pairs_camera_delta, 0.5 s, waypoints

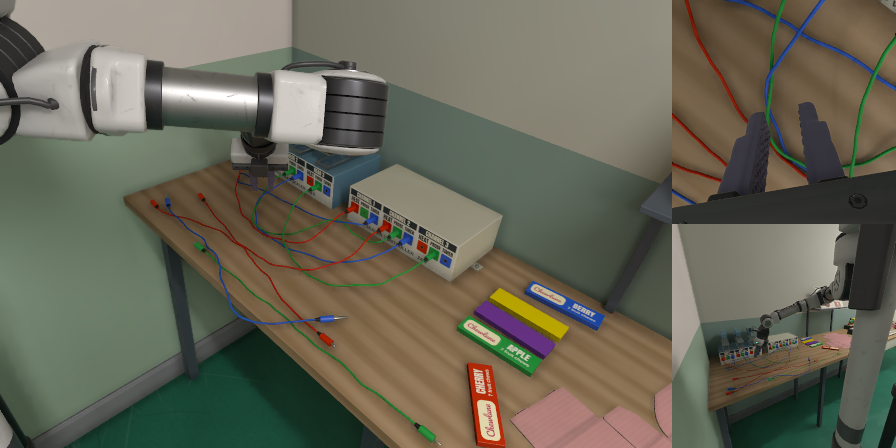R -159 -87 1046, -7 55 83, 100 1 8, 23. Base. Camera 631, 6 -81 -58

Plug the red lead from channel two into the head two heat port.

position x=-152 y=-17 z=+55 rotation rx=+1.7 ry=-23.7 rz=-16.9 | base forward=+0 left=+0 turn_left=+0.0
